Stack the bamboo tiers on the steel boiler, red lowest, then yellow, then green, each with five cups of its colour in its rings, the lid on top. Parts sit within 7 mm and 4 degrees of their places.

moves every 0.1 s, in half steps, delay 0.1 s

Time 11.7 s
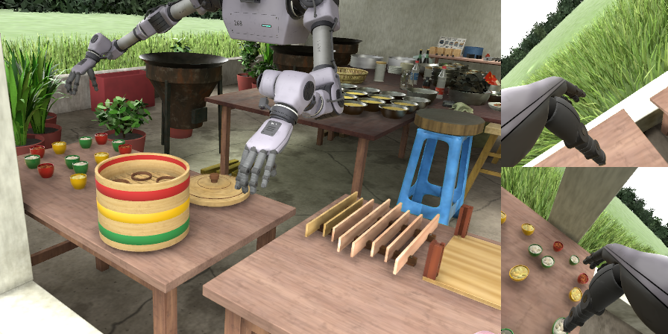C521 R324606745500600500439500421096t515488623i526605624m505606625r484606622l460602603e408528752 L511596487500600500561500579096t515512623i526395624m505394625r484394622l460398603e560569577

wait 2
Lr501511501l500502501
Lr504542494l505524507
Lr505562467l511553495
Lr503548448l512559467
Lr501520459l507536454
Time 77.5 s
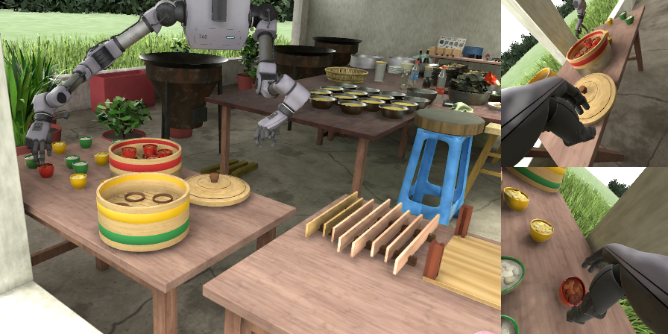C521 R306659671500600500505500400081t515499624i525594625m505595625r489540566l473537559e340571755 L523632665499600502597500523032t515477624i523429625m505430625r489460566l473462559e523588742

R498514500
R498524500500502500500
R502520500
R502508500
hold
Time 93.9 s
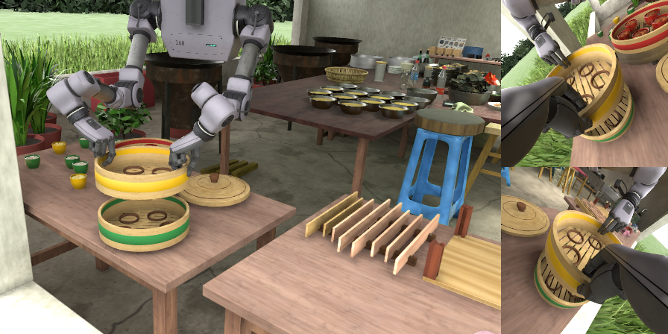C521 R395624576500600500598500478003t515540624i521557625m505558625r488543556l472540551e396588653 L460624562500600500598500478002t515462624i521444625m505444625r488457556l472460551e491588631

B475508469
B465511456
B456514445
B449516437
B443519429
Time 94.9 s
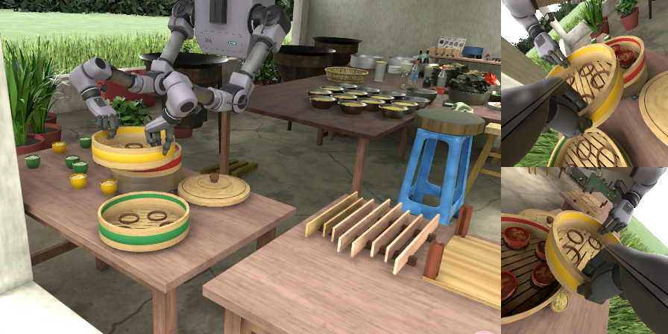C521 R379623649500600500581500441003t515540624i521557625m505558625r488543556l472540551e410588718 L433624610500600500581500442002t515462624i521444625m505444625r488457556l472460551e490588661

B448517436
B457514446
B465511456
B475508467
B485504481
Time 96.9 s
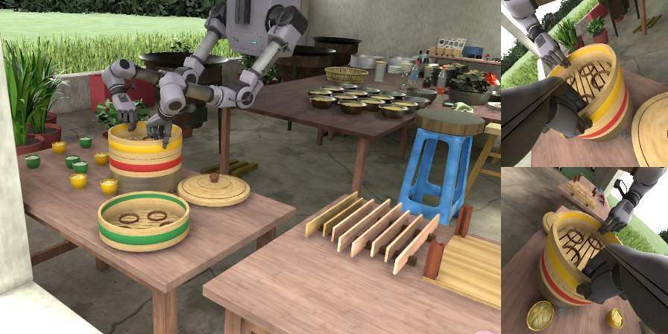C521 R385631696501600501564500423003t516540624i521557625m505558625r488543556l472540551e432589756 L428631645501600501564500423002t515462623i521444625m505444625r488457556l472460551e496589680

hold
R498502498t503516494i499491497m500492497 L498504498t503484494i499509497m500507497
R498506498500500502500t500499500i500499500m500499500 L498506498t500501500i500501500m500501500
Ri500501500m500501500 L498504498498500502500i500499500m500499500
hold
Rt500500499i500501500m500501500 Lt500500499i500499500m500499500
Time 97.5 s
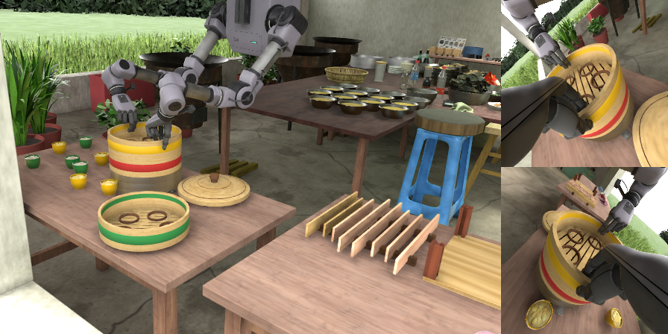C521 R385632695500600501564500423007t515537624i521559625m505560625r488543556l472540551e433589756 L427632644500600500564500423006t515464624i521442626m505443625r488457556l472460551e496589680

Ri500501500m500501500 Lt500501500m500499500
Rt500495500i500505500m500505500 Lt500505500i500495500m500495500
R500500500t500489501i501509500m500509500r500498505l500499504 L500500500t500509500i501491499m500491499r500502505l500501504
R500492500t500487501i501511500m500510500r500497506l501497505 L500492500t500511501i501489500m500489500r500503506
R498480500t500488500i501511500m500510500r500498508l501498506 L500484500r500502508l500501505
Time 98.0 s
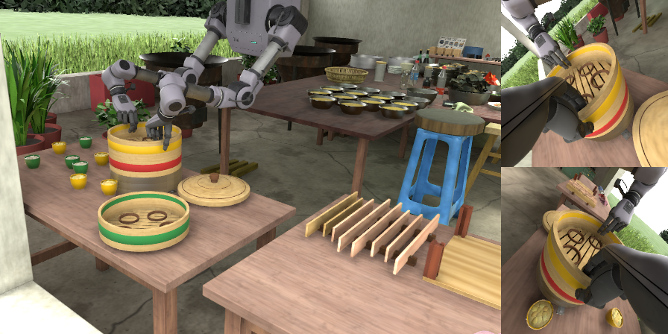C521 R385632696501600501564500423022t515530624i522566625m505567626r488541558l472539553e433589756 L428632644501600500564500423020t515470624i522435625m505436625r488459558l472461553e496589680

R495460507498504500500t500489500i501510500m500510500l500499505 L500486500i500497500l500501504
R488444517498508500500t500489500i501510500m500510500r500500504 L500490500r500500504l500501504
R475442538500518500500t500489500i501510500m500511500 L500492500
R463450556502528500500t500489500i501511500m500511500 L500490500
R456472568500534498500t500489500i501511500m500511500 L498490502
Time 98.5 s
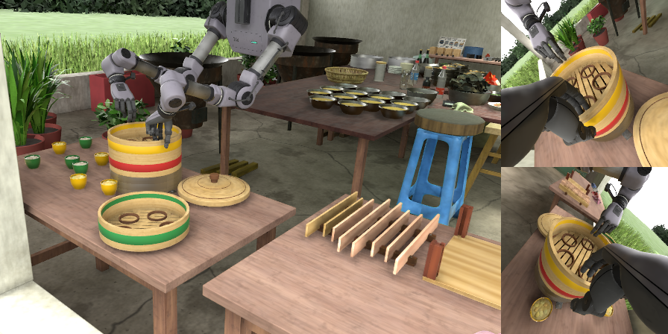C521 R381620701500600500556500417056t515512624i524583625m505584626r489540566l473538559e431590759 L428628644500600500564500423031t515477625i523430625m505430625r489460566l473462559e496589680

R455496574500536498500t500489500i501511500m500511500 L500492502
R453514577500538500500t500492500i501506500m500506500 L500492500
R454522572500538500500 L500490500
R453528575500538500500 L500488500
R451530575500536500500 L500488500
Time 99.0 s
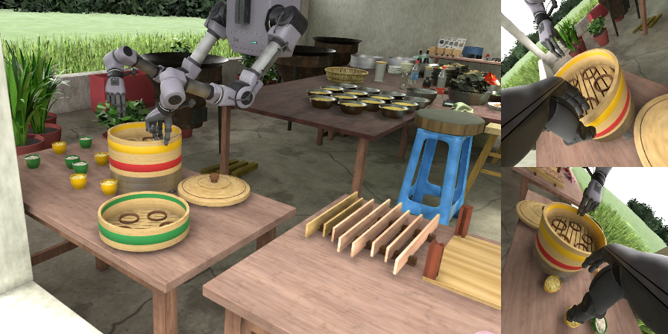C521 R368621722501600500521500402081t515499624i525594626m505595626r489540566l473538559e425595785 L428625644500600500564500423031t515477625i523430625m505430625r489460566l473462559e495588680

R452528573500536500500 L500488500
R452528573500538502500 L500486500
R452528573500536502500 L500488500
R453530575500536500500 L500490500
R453530575500538500500 L500488500
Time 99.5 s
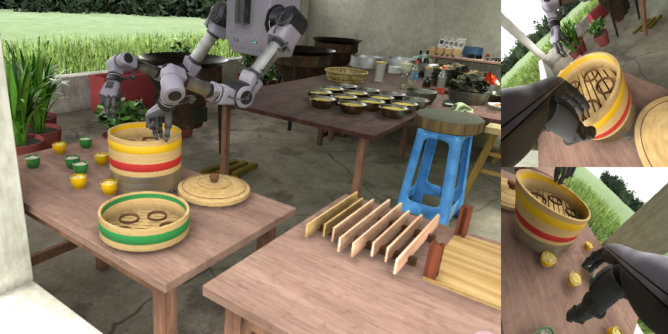C521 R355629742501600500488500401081t515499624i525594626m505595626r489540566l473538559e424593806 L428622644500600500564500423031t515477625i523430625m505430625r489460566l473462559e495588679

R452530573500538502500 L500488500
R453530575500536502500 L500490500
R452528573500536502500 L500490500
R452528573500536502500 L500490500
R453530575500538500500 L500490500
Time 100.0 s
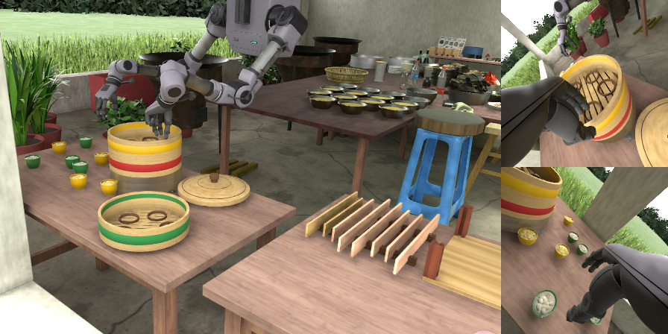C521 R342637761500600500455500410081t515499624i525594626m505595626r489540566l473538559e423589820 L427619644500600500564500423031t515477625i523430625m505430625r489460566l473462559e494588679

R453528575500538500500 L500492500
R453528575502538502500 L500492500
R452530573502538502500 L500492500
R454530570500536502500 L500492498
R452528573500536502500 L500492500
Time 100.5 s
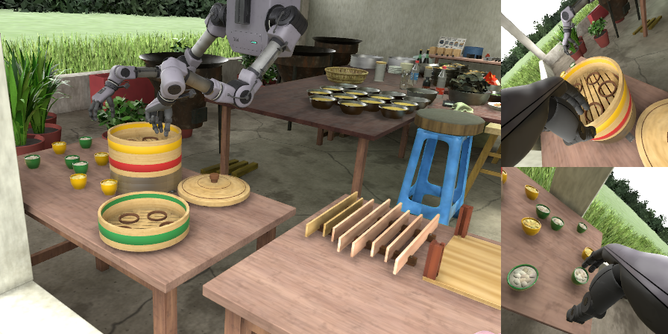C521 R330644781500600500428500431081t515499624i525594626m505595626r489540566l473538559e422586826 L428617644500600500564500423031t515477625i523430625m505430625r489460566l473462559e494587679

R454526570500534500500 L500494500
R461522558500530500500 L500496500
R470518545502524502500 L500494500
R484510526502514502500 L500496500
hold
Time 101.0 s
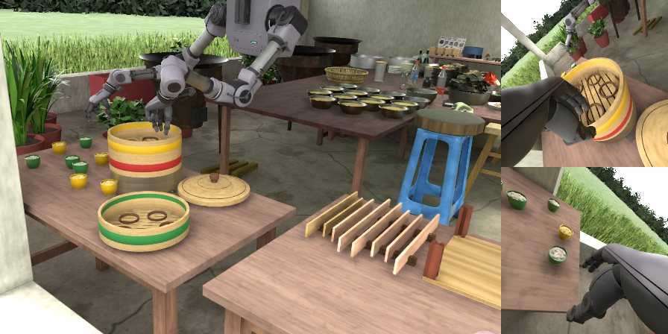C521 R321650795500600500413500450081t515499624i525594626m505595626r489540566l473538559e419585824 L428616644500600500564500423031t515477625i523430625m505430625r489460566l473462559e494587679

hold
hold
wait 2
B500499502
B499497508
B497493518
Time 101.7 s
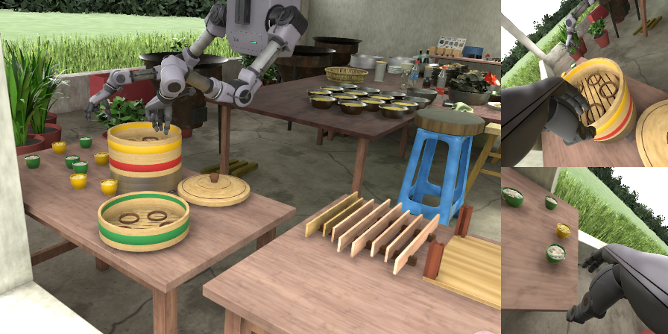C521 R321650794500600500414500450081t515499624i525594626m505595626r489540566l473538559e418585824 L428616644500600500564500423031t515477625i523430625m505430625r489460566l473462559e494587679

B495490527
B494486536
B493482545
R498500500 B492479552
B491477559
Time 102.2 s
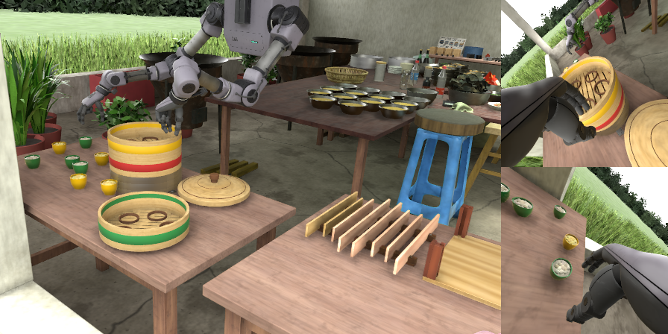C521 R315650777500600500421500439081t515499624i525594626m505595626r489540566l473538559e407585818 L440616641500600500574500432031t515477625i523430625m505430625r489460566l473462559e503587685

L500500500 B490475565
B489472572
B488470575
B488468581
B488468582
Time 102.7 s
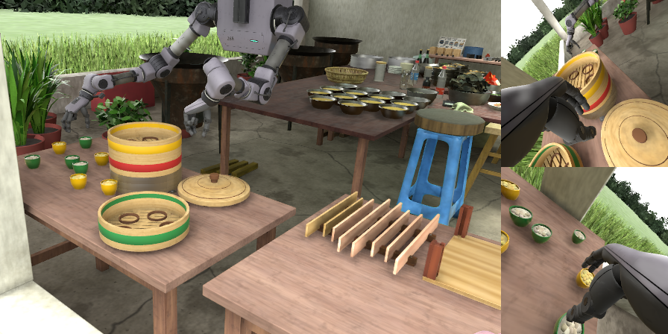C521 R311650740500600500439500421081t515499624i525594626m505595626r489540566l473538559e389585802 L467616641500600500588500453031t515477625i523430625m505430625r489460566l473462559e516587700

B488467583
B487466585
B487468582
B488468581
B489469579
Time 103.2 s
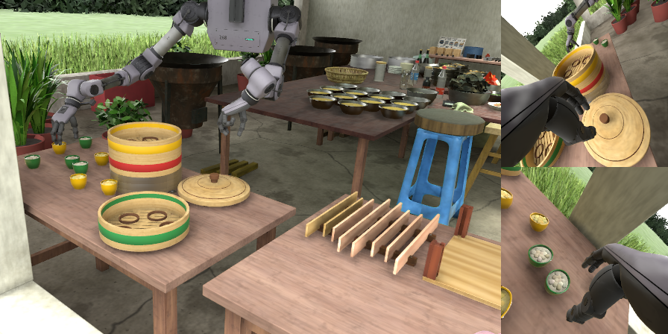C521 R317650701500600500463500407081t515499624i525594626m505595626r489540566l473538559e377585784 L494616648500600501598500479031t515477625i523430625m505430625r489460566l473462559e525587716

B489470576
B489473569
B490475563
B491477558
B492480551
